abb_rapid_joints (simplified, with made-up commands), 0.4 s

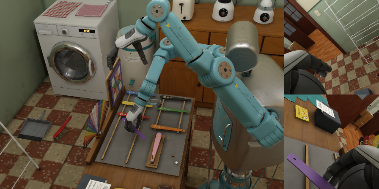R joints 91 47 -104 107 54 -43 43, 521 -155 104, 1 0 -100, 84 54 1, 18, tips 15 30 124, 24 63 125, 7 63 125. L joints 142 -13 -48 11 51 -105 22, 534 51 636, 0 0 -100, -100 0 0, 96, tips 15 12 123, 21 -106 124, 4 -106 125. Torso joints 312. Base. Camera 574 945 1225, -7 -77 -63, -99 12 -4
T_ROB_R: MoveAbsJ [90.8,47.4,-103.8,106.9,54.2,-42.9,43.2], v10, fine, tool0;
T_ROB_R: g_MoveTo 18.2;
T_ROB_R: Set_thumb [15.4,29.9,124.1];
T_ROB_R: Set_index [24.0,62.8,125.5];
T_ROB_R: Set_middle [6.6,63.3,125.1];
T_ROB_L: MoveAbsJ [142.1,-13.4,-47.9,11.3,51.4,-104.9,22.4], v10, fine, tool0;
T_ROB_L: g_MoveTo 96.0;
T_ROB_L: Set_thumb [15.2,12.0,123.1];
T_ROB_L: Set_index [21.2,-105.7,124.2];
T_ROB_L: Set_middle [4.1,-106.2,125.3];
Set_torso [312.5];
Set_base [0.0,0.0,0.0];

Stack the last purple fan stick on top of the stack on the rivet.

T_ROB_R: MoveAbsJ [83.2,36.9,-97.4,118.8,33.6,-79.5,88.1], v150, fine, tool0;
T_ROB_R: g_MoveTo 3.7;
T_ROB_R: Set_thumb [15.3,33.1,123.4];
T_ROB_R: Set_index [23.7,60.9,125.0];
T_ROB_R: Set_middle [6.5,61.0,124.4];
Set_base [-0.1,0.0,0.0];
